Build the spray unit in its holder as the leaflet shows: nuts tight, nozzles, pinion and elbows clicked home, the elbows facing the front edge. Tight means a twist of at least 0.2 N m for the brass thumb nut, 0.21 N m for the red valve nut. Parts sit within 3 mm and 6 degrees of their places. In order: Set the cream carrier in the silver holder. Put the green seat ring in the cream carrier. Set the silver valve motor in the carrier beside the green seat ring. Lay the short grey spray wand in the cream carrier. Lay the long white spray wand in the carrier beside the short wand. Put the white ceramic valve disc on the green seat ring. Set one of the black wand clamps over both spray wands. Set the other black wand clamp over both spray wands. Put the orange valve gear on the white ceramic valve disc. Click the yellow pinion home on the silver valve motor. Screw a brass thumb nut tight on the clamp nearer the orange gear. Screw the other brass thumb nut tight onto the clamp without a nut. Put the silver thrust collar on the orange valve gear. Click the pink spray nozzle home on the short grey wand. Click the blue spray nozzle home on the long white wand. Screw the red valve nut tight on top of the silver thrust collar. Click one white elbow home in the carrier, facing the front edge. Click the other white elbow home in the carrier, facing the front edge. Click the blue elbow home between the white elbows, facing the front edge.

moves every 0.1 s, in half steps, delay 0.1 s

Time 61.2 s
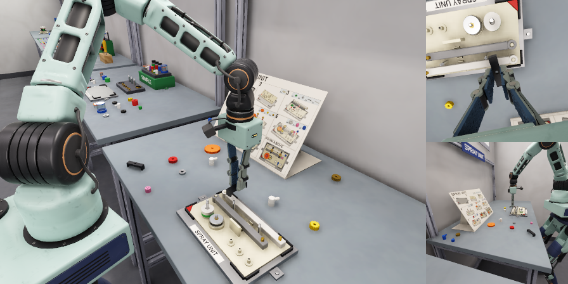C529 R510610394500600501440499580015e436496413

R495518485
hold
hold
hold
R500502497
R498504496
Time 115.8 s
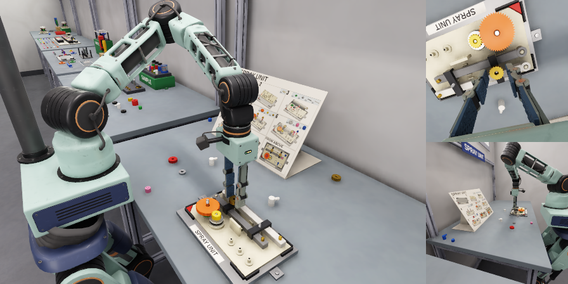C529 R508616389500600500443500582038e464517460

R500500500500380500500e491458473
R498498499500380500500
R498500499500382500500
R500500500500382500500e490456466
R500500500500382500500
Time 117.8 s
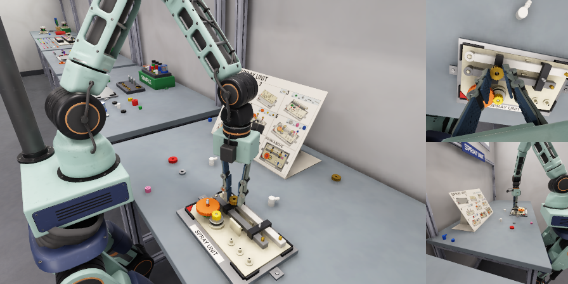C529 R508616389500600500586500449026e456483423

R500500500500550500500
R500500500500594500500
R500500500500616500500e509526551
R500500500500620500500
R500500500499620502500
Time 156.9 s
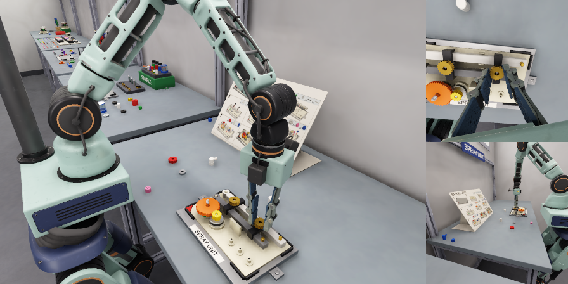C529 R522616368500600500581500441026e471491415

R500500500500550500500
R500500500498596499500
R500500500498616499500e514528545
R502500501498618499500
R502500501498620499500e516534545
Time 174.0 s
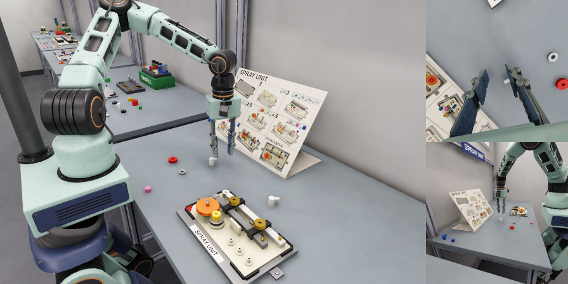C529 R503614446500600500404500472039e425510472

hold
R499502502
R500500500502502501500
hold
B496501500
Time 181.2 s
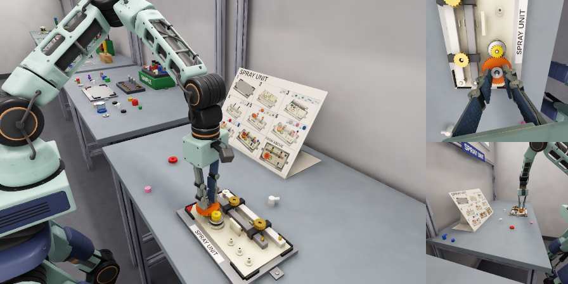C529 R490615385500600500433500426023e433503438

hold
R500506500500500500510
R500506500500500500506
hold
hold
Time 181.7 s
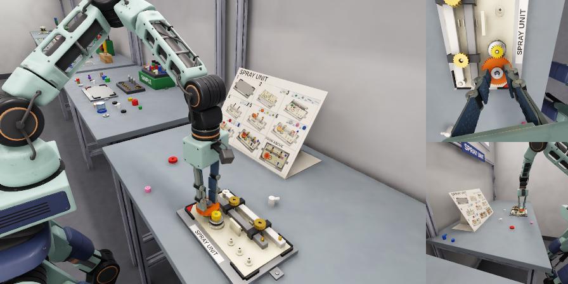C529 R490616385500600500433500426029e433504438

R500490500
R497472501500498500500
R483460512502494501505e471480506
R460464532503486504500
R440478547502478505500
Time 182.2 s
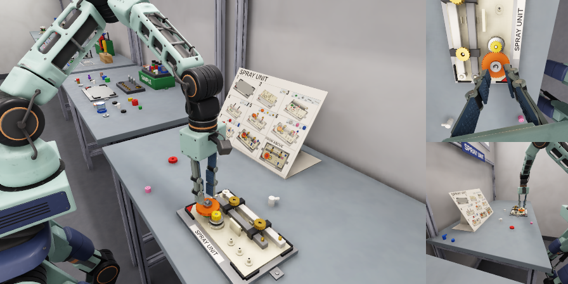C529 R488610386500600501435500424033e430501438

R428496554504472506500
R424508557504470506500e436470509
R424512557504470506500e438476510
R423512559503470508500e439478506
R423512559503470508500e439478502
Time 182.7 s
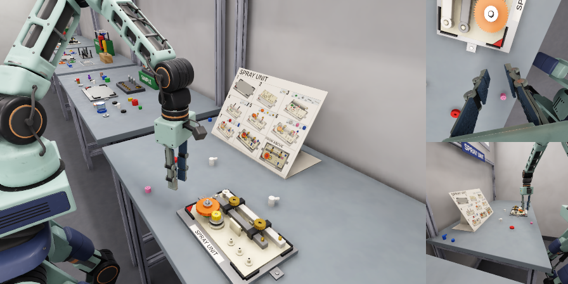C529 R468610401495600503458500409034e412492441

R427512556503472508500e442482501
R430514553503476508500e448486502
R444520542502482505500e463492502
R464524529503490504500e485500504
R482520514e500504504
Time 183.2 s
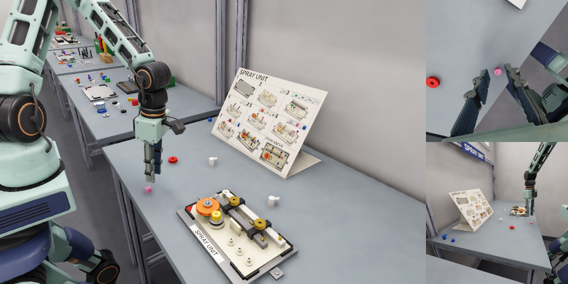C529 R451613414489599502477500403034e397488442

hold
hold
R500500500500500500500
R500500500
hold
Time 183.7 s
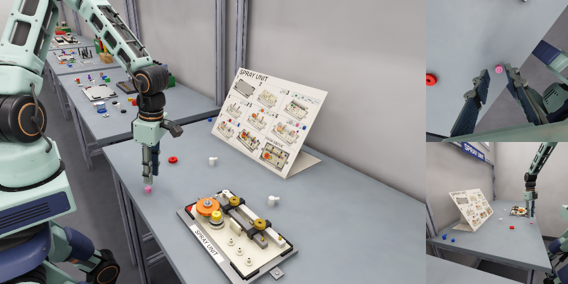C529 R449616416488599503479500402034e397488442

R496508500
R488522501
R484532501
R484538501
R488538503
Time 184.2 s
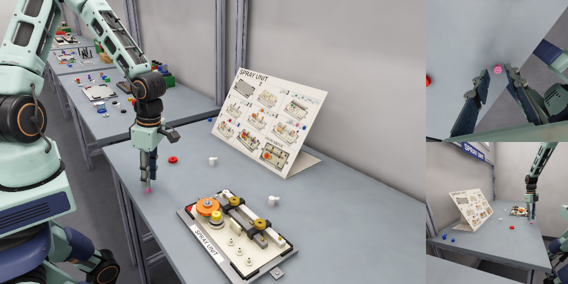C529 R446621416488599503479500402034e398489443

R493530501
R496520500
hold
hold
hold
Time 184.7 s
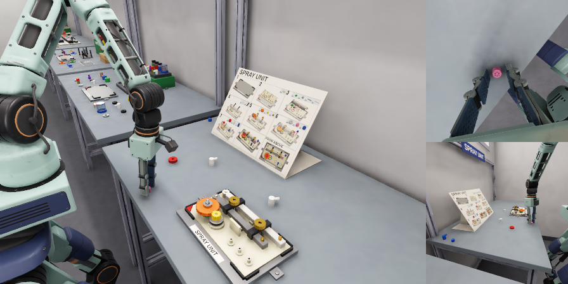C529 R445627416488599503479500402034e403491445

R500500500500500500466
hold
hold
hold
hold
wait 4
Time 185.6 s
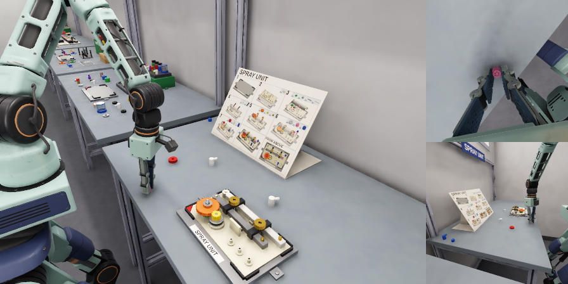C529 R445627416488599503479500402018e403491445

hold
R500492500
R500480500
R500466500e473486491
R500456500e465482490
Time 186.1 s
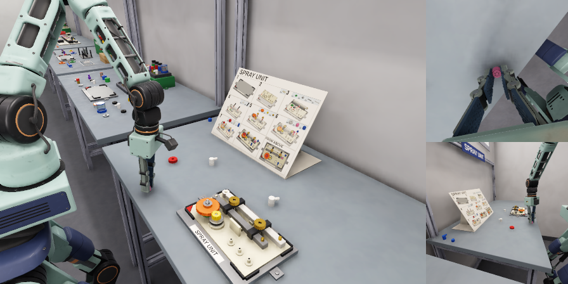C529 R445626416488599503479500402017e401490444

R499458502
R500468500
R500482500
R500492500
hold
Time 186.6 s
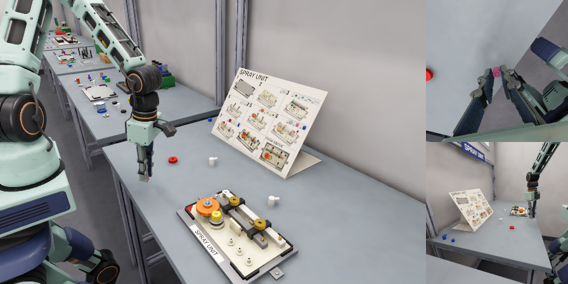C529 R445616416488599503479500402017e394486441

hold
hold
hold
R502500501
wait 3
B505500500
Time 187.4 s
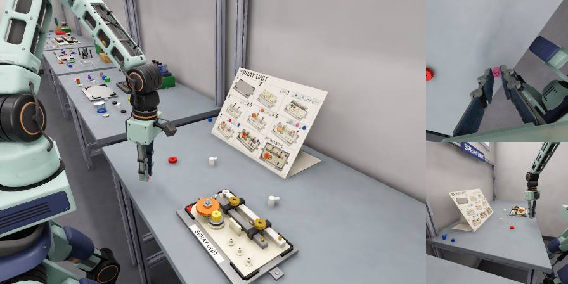C529 R445615416488599503479500402017e394486441

B517500500
B532500500
B543500500
B544500500
B535500500
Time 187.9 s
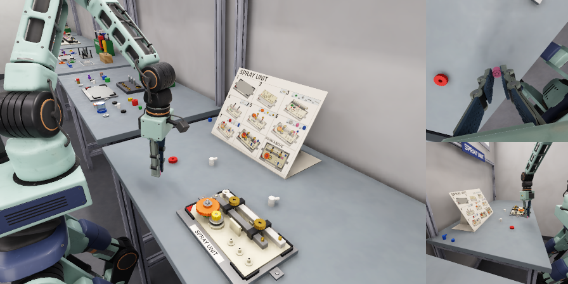C529 R455615423488599503479500402017e403486447

R498500499 B520500500
hold
hold
hold
hold
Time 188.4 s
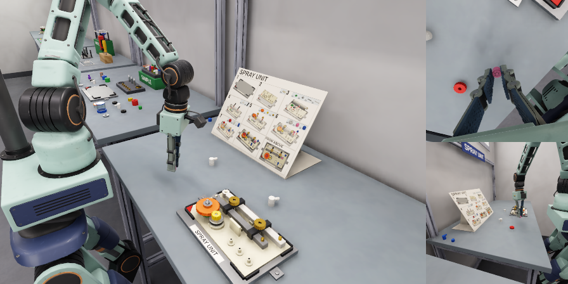C529 R463616428488599503479500402017e412486453

hold
R502500496500502500500
R512496484500508500500
R527490466500514500500
R545484448500524500500
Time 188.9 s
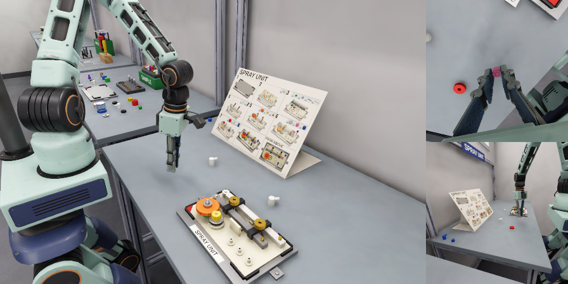C529 R463615428488599503478500403017e413486452

R557480432500530500500e564514495
R562480426500534500500e571518494
R563480424498534499500e572520488
R564478422498534499500e572522484
R563478424498534499500e572522479
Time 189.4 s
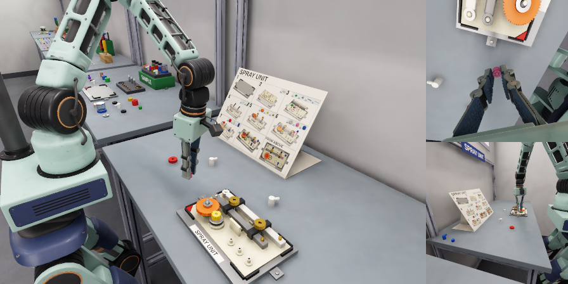C529 R479610409489599507451500413017e430490450

R565478425498534499500e572524475
R565480425498534499500e570526469
R563478424498536499500e568528464
R563478424499536497500e566528460
R563478424499534497500e564530455
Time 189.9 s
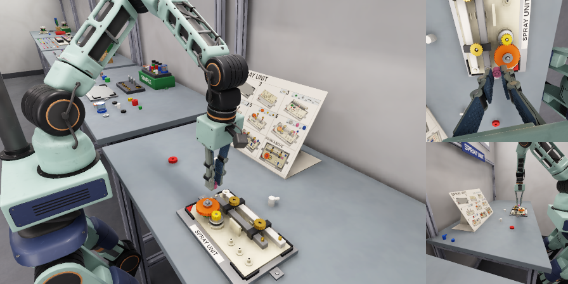C529 R497604389491599509425499434017e450496443

R563480424500534500500e562532450
R562486426500534500500e560534449
R558496430499530497500e554534448
R551516440499524497500e548536452
R541534451499518497500e544540459
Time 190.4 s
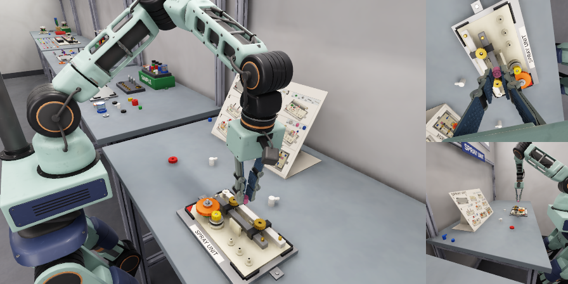C529 R514600368494599512408500460017e467506429

R533546465499512497500
R521552475
R512548484498502499500
R509538491
R504520497
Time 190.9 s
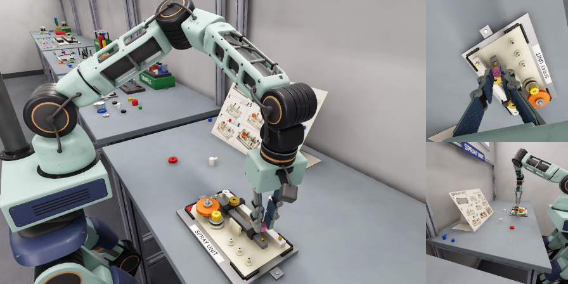C529 R521612359496599512405500470017e477515421

R501506498
hold
hold
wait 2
R498498499
hold
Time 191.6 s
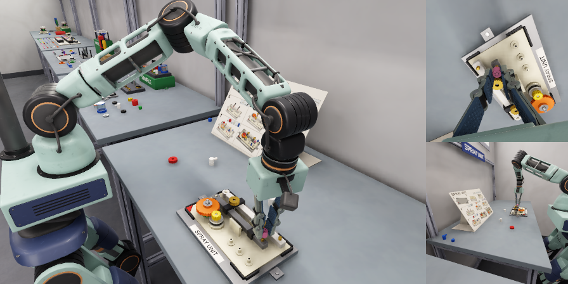C529 R522614358496599512405500470017e478517420

hold
hold
R500506500
R500512500501500498500
R500514500
R500514500
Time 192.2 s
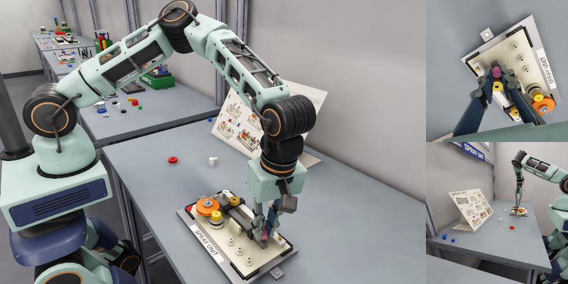C529 R522616358497599512405501470017e478517420

R500516500
R500516500
R500520500
R500526500
R500530500e509520504
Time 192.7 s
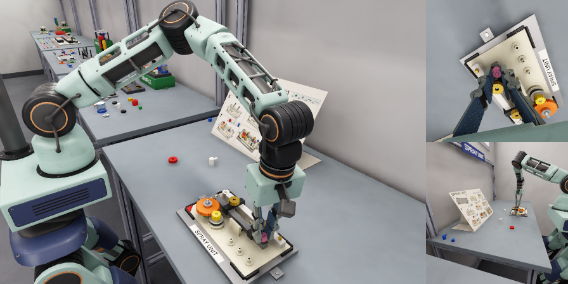C529 R522618358498599512405501470017e478518420

R500530500
R500528500
hold
hold
R500518500
R500510500
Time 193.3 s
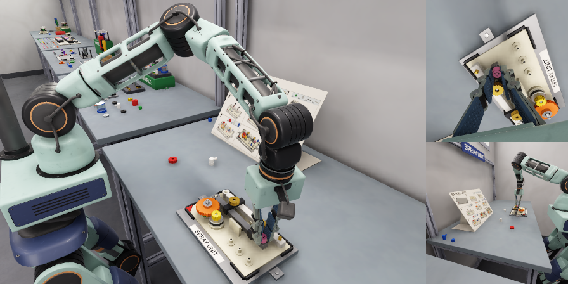C529 R522619358498599512405502470017e479519420

R500502500
R500496500
R500494500
hold
hold
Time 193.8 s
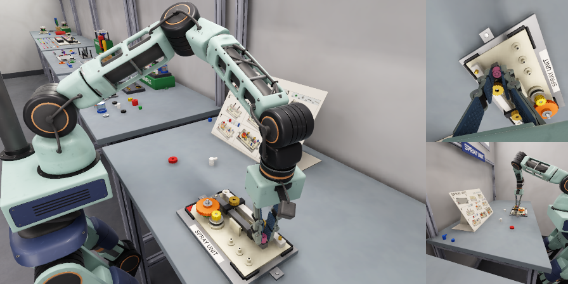C529 R522619358497599512405501470017e478518420

hold
R500500500
R500502500500500500512
hold
hold
hold
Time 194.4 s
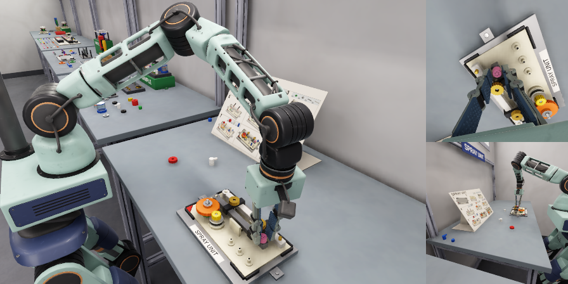C529 R522619358497599512405501470029e479518420

R500498500
R497478501
R494458508500500500505
R480456537
R465466568e460464561
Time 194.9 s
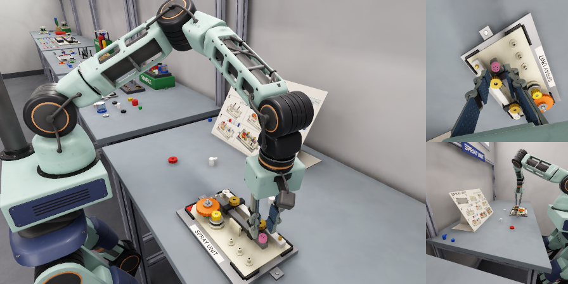C529 R521613360497599512405501470034e477516421

R457482586e451468574
R451496592e446470572
R451502594e442472570
R451502594e439474566
R451502594e435476562
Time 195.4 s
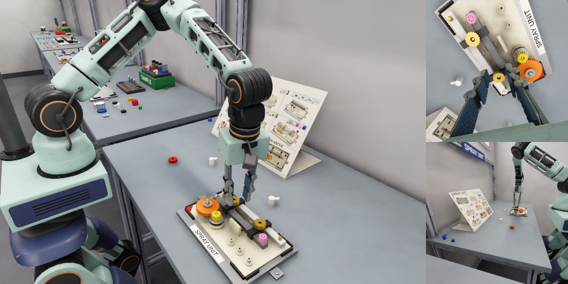C529 R508610384498599512405501470034e462506439

R451502594e430478558
R451502594e426480553
R450502596e423484550
R450502596e420486546
R452502595e420490542
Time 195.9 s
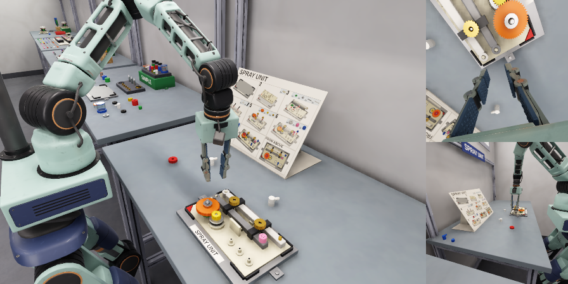C529 R494610409497599511405501470034e442500455

R455502594e420492537
R456502596e419496534
R460502598e421500531
R468502600e427506527
R475502603e433510523
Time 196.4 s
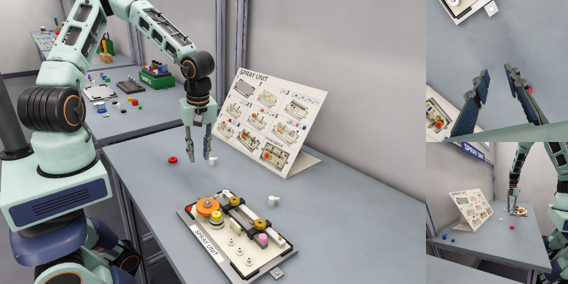C529 R483611436497599511405501470034e419498465

R483502605e443514522
R490502604e455518520
R496502605e464522520
R504500606e476524522
R511500607e485528522
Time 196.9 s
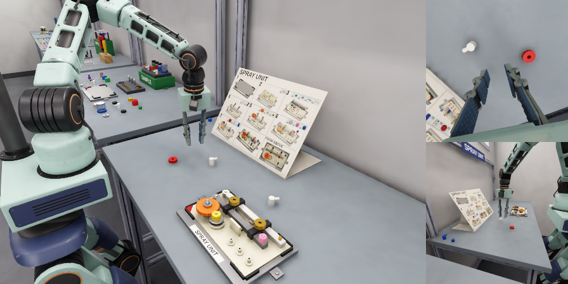C529 R479611461497599511405500470034e403503471

R515502607e494530522
R517502603e503532521
R520502603e509532522
R521502603e514536522
R521502603
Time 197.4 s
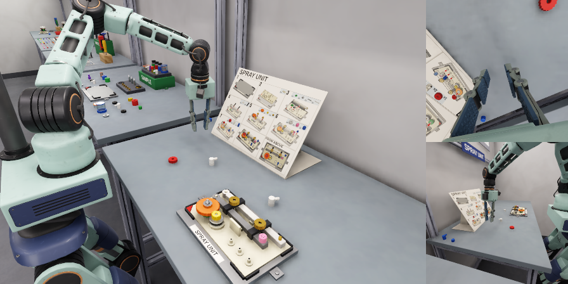C529 R483611490496599511405500470034e402512478

R521502605
R520500603
R521502603
R521502603501498498500e539548516
R521502605e544552514
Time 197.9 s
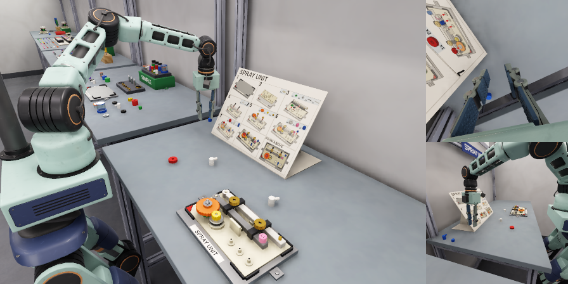C529 R488612519496599511405500470034e409522483

R520504601e553550510
R520506592e560548504
R513518566e546540502
R505524540e525530503
R503514517
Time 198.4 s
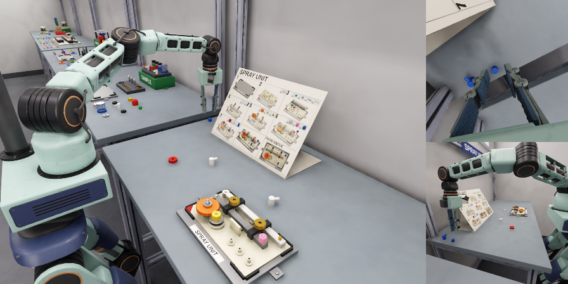C529 R492614544496599510405500469034e422536486

R502504505
hold
hold
R502514505
R504530511
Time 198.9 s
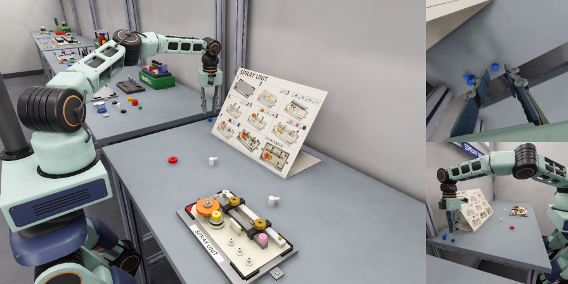C529 R492616546497599512405501469034e423538486

R504540511
R502538510
R501532507
R500526504
R501514503
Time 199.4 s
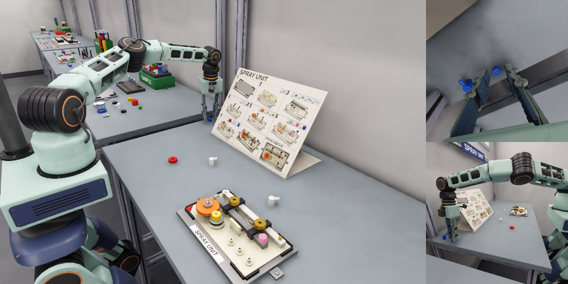C529 R493626549497599512405500469034e426544486

hold
hold
R498500499500500500466
hold
hold
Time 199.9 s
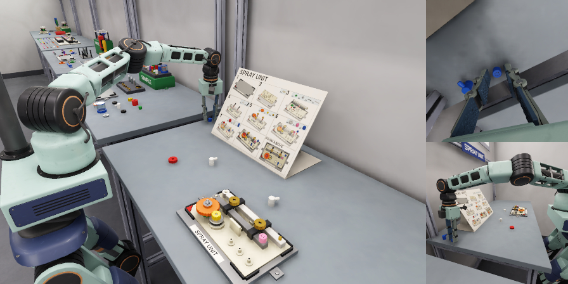C529 R493627549497599512405500469027e426545486

hold
hold
hold
R500498500
R500482500
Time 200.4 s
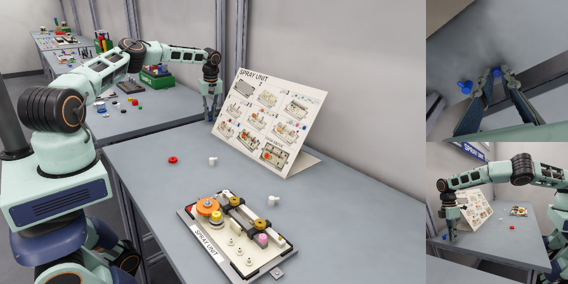C529 R493627549497599512405500469017e426544486

R500466500
R500462500
R500468500
R500482500
hold
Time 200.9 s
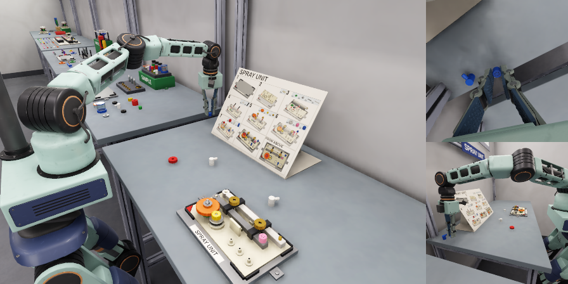C529 R493619549497599512405501469017e426541486

hold
hold
hold
R500476500
R500454496
R501442470500496500500e484464497
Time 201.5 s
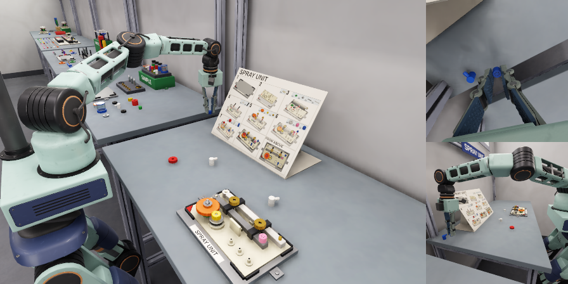C529 R493615549497599512405501469017e426539485

R500450440499490502500e464456496
R500468416499488502500
R499490400497486501500
R498502393497484501500
R499504391497482501500
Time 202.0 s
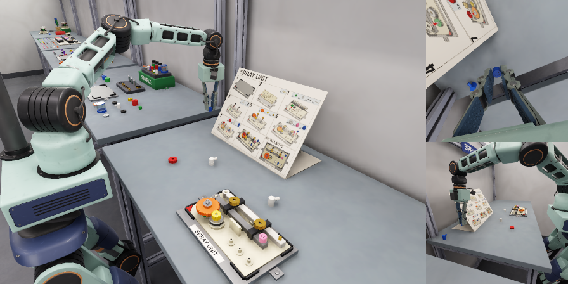C529 R493607529495599512409500460017e417527484

R500502394498482499500e480462486
R500502394498484499500e485468486
R498502393497484501500e494470486
R499504391497482501500e502468483
R501502392497484501500e507470481
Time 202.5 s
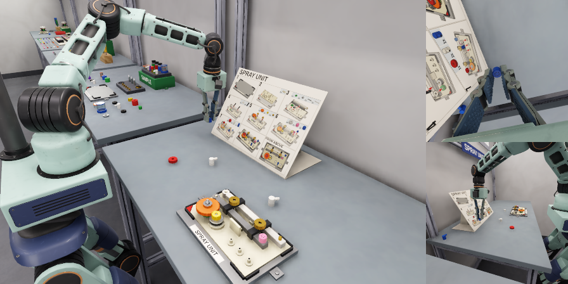C529 R493608500494599511416501446017e412516479

R501502392497484501500e510472478
R502502394499484502500e515472478
R503502393500484500500e522474477
R508502391498484499500
R511502394497482501500
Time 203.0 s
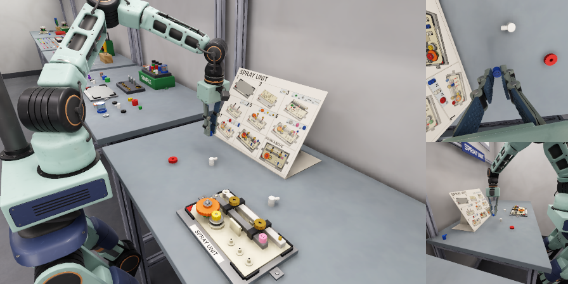C529 R493608470492599510426501433017e416507473

R515502394497482501500e543484476
R520502394498484499500e547490476
R522502398498484499500e551492473
R527502398500484500500e559496470
R533502398499484502500
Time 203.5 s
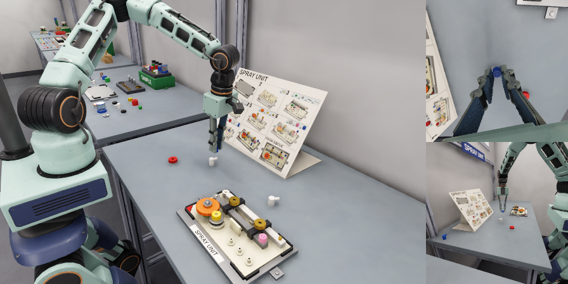C529 R498609442491599508437501422017e428502466

R537502400497484501500
R539502401498482499500
R540502402499482497500e564510460
R542502403498484499500e565516458
R542502403498484499500e565518452
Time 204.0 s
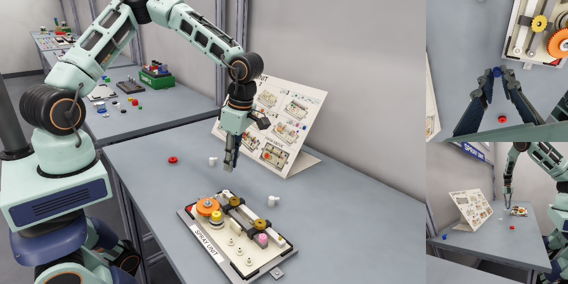C529 R507609417489599507449500414017e446503455

R543502401500484500500e563518448
R541502400500484500500e563520444
R542502403498484499500e559522442
R542502403499484497500e554522437
R543502401499484497500e552526434
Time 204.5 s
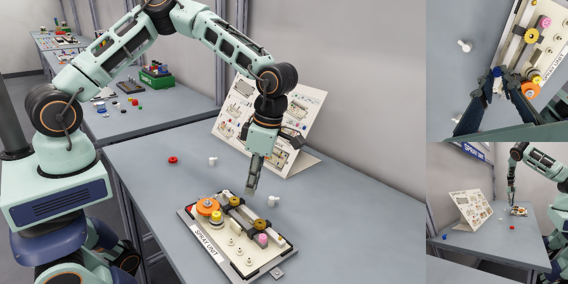C529 R519610390488599505463500407017e464509440

R542502403501484498500e549528430
R541504406500484500500
R535508413498486499500
R525518434499490497500
R514524462
